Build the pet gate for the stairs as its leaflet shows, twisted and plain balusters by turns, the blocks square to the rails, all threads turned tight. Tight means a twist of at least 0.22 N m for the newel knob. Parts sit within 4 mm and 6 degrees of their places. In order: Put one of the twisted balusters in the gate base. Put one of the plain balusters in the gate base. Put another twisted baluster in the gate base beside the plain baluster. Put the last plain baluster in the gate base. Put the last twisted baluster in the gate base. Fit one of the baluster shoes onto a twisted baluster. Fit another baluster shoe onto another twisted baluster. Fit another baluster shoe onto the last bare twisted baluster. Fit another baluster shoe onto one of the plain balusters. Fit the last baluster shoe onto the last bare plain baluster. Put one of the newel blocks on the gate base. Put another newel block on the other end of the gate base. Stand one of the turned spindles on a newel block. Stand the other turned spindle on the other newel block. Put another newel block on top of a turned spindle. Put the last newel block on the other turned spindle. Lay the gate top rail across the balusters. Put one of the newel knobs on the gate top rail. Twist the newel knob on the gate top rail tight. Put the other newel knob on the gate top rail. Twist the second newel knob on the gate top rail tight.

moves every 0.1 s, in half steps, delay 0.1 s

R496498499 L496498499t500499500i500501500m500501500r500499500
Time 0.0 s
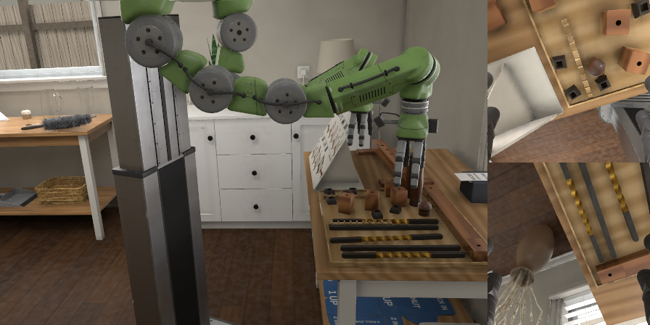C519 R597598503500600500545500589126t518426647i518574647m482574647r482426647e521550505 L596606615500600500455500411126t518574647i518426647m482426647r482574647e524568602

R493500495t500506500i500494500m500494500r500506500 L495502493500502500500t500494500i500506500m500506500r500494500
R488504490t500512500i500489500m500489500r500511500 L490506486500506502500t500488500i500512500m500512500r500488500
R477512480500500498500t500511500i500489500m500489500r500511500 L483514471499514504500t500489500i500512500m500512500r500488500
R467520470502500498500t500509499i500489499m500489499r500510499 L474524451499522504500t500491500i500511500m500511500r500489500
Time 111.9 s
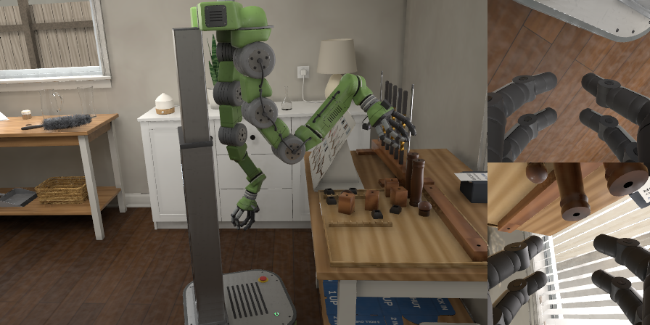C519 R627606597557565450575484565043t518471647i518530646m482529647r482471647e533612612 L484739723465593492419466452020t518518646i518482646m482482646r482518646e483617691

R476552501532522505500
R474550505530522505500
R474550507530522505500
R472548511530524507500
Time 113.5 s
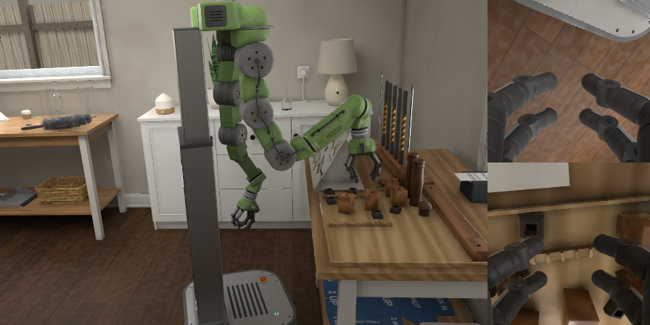C519 R600644618511599501598489484043t518471647i518530646m482529647r482471647e525615607 L484739723465593492419466452020t518518646i518482646m482482646r482518646e483617691

R470512539519506513500
R479506525510504510500e494492500 Le500502500
R489502515506502506500e496492500
R494500506e498498498
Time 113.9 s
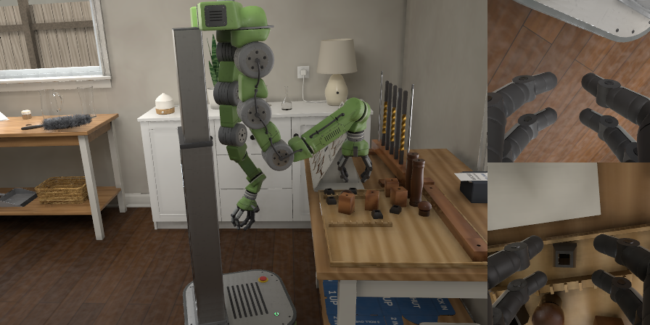C519 R594646626503599511598500479043t518471647i518530646m482529647r482471647e523615607 L484739723465593492419466452020t518518646i518482646m482482646r482518646e482617691

Re500500500
hold
R498500498
hold
R498506500
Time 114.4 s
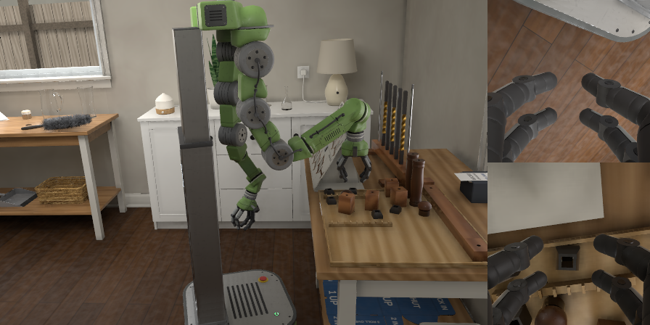C519 R594646626502599512598500479043t518471647i518530646m482529647r482471647e523615606 L484739723465593492419466452020t518518646i518482646m482482646r482518646e482617691

R498516502
R498528504500500498500
R498538504
R498540502
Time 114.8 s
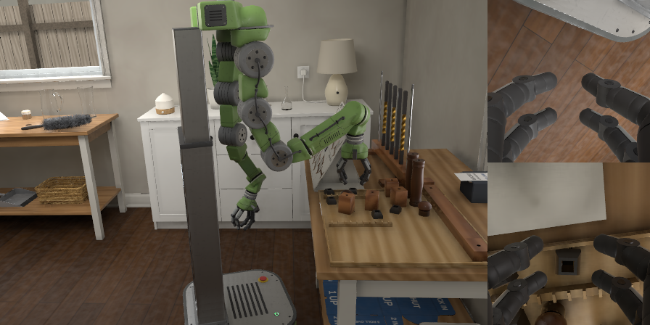C519 R594650627503599512598500479043t518471647i518530646m482529647r482471647e522616606 L484739723465593492419466452020t518518646i518482646m482482646r482518646e482617691

R498532502
R498520502
R498512500
R498504500500498500500
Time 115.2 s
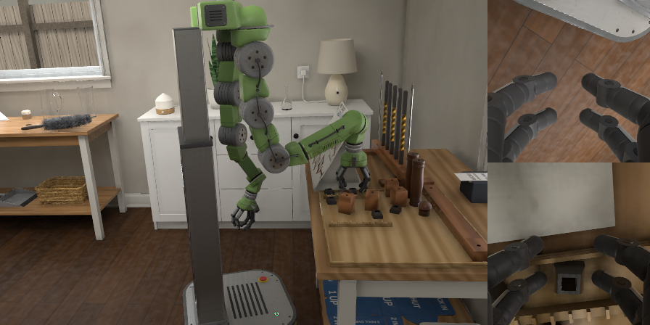C519 R593657627503599512598500479043t518471647i518530646m482529647r482471647e519617606 L484739723465593492419466452020t518518646i518482646m482482646r482518646e482617691

hold
hold
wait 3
R498502502
Rr500499500
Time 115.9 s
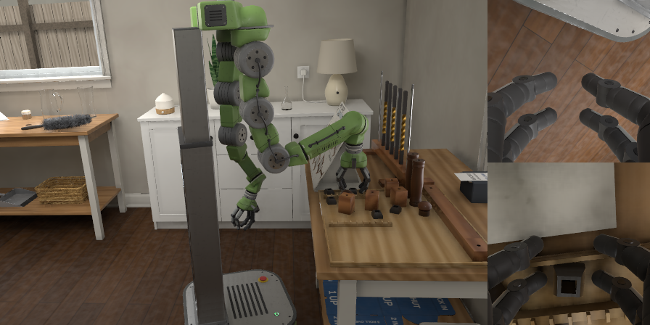C519 R593658627503599512598500480043t518471647i518530646m482529647r482471647e519617606 L484739723465593492419466452020t518518646i518482646m482482646r482518646e482617691

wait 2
Rt500506500i500495500m500494500r500505500
Rt500511500i500489500m500489500r500510500
Rt500504499i500494499m500493499r500507499
Rt500513495i500480494m500478493r500521493
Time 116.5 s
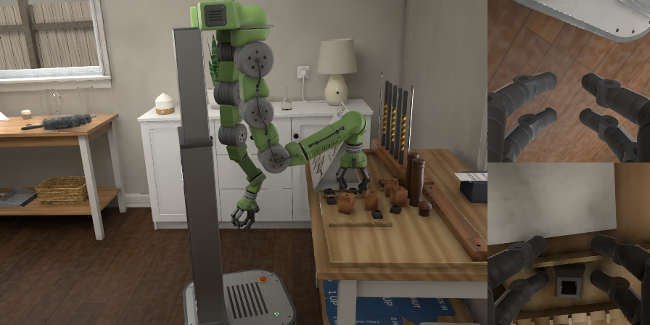C519 R593658628503599512598500480033t518476647i518525646m482526647r482474647e519617606 L484739723465593492419466452020t518518646i518482646m482482646r482518646e482617691

Rt500524489i500466484m500465483r500535483
Rt500529486i500461478m500458476r500542476
Rt500518491i500475485m500459477r500540477
Rt500509496i500488494m500466484r500533484
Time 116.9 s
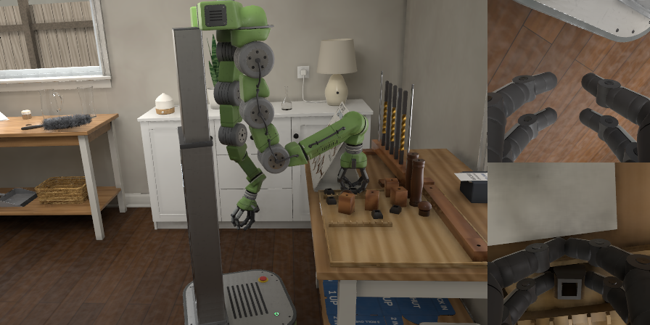C519 R593658628503599512598500480000t518493641i518503639m482520645r482481645e519617606 L484739723465593492419466452020t518518646i518482646m482482646r482518646e482617691

R498496498t500487506i500517508m500498502r500501502
R498490498i500517508
R500480498
R500468498t500496501
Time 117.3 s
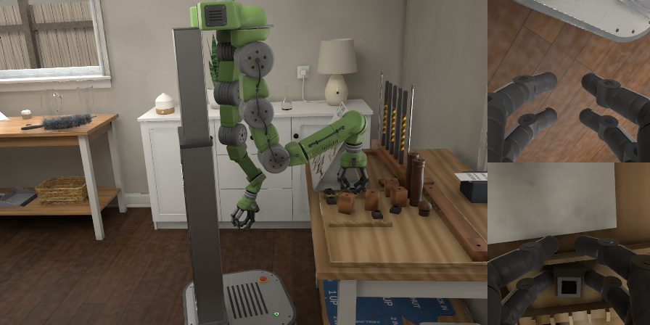C519 R593657628503599512598500480017t518482646i518515646m482522648r482478648e519617606 L484739723465593492419466452020t518518646i518482646m482482646r482518646e482617691

R504458496500500498500m500495499r500504500
R510452494502498498500m500495498r500505499
R526452491502494496500m500494498r500506499
R544454488500490492500t500501500r500506498
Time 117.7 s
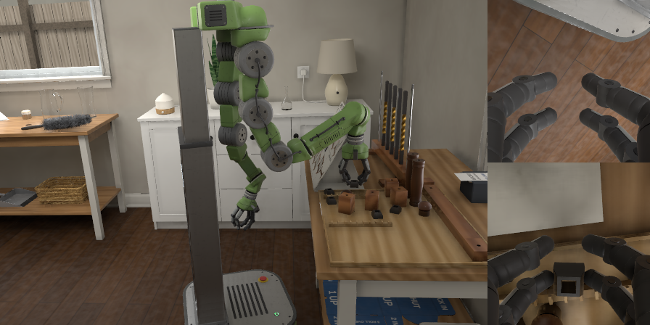C519 R595648626504599513598499481023t518480646i518519647m482521648r482478648e522616606 L484739723465593492419466452020t518518646i518482646m482482646r482518646e482617691

R558454487497484488500i500499500m500494498r500507498
R567450485497478484500e548472502 Le500502500
R567444485497474482500m500493497r500508497
R560440487495472480500
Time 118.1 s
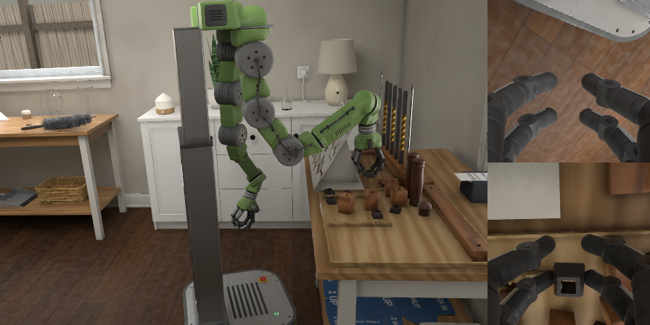C519 R608638624511599512599489494022t518481646i518519647m482521647r482479648e532612607 L484739723465593492419466452020t518518646i518482646m482482646r482518646e482618690

R550438490495470480500m500492497r500509497
R542438492495470480500r500509497
R534440497493470480500
R528442501491470480500m500491497
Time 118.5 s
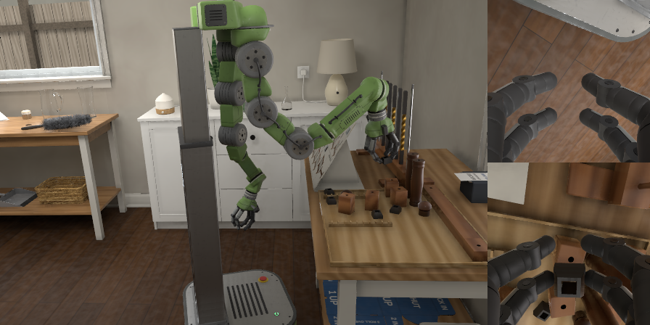C519 R619625622522597513596476516021t518481646i518519647m482521647r482479647e540606607 L484739723465593492419466452020t518518646i518482646m482482646r482518646e482618690

R526442507491472480500m500490497r500510496
R526444511493474478500
R527448513493476476500
R523456515493478478500m500489497r500511497
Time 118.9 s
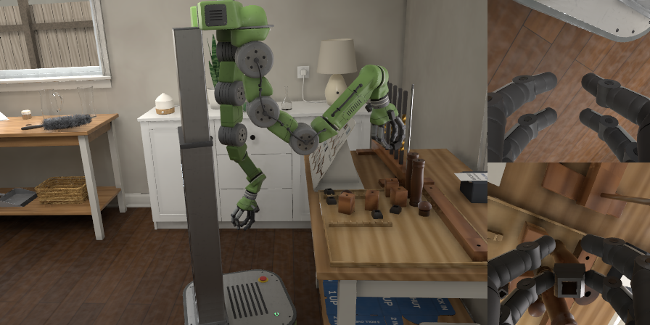C519 R626613623534593513586464537021t518481646i518519647m482521647r482479647e544603608 L484739723465593492419466452020t518518646i518482646m482482646r482518646e482618690

R517466513495484482500
R510476510497490488500m500488497
R504486506500494494500r500512496
hold
